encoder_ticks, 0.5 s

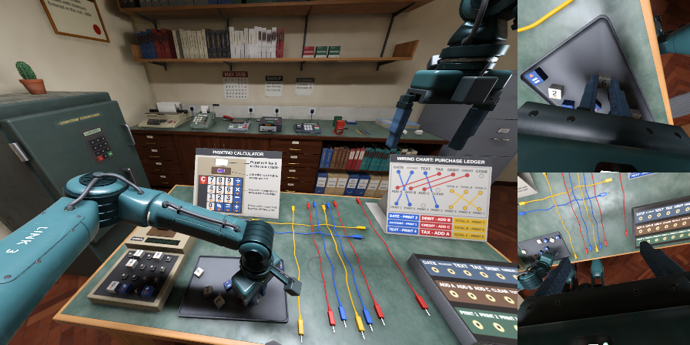R joints 142 43 -121 79 -56 104 -149, 463 -295 1197, 0 0 -100, 0 -100 0, 110. L joints 86 20 -106 113 79 -76 -37, 339 26 827, 0 0 -100, -74 67 0, 20. Torso joints 365. Base. Camera 119 6 1317, 86 6 -51, 7 -100 0
3661,2536,672,2952,1409,3232,348,110,3025,2272,840,3337,2951,1188,1632,20,365,0,0,2048

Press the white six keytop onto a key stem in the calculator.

3664,2532,673,2945,1412,3238,346,110,3073,2285,859,3361,3002,1173,1693,12,361,0,0,2048
